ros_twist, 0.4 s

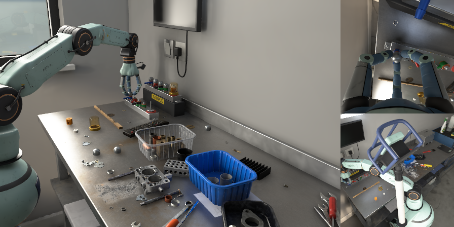R 567 350 62, 1 1 -100, -25 -97 -1, 24, tips 0 -20 146, 17 9 146, -18 10 147. Base. Camera -55 -1033 488, 49 80 -34, 85 -52 1

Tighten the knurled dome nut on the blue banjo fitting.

twist: {linear: {x: -0.002, y: 0.000, z: 0.001}, angular: {x: -0.04, y: -0.01, z: 2.25}}
gripper: {position: 0.027}
thumb: {thumb_x: 0.000, thumb_y: -0.004, thumb_z: 0.001}
index: {index_x: 0.002, index_y: 0.001, index_z: 0.000}
middle: {middle_x: 0.000, middle_y: 0.000, middle_z: 0.000}
cmd_vel: {linear: {x: 0.000, y: 0.000}, angular: {z: 0.000}}
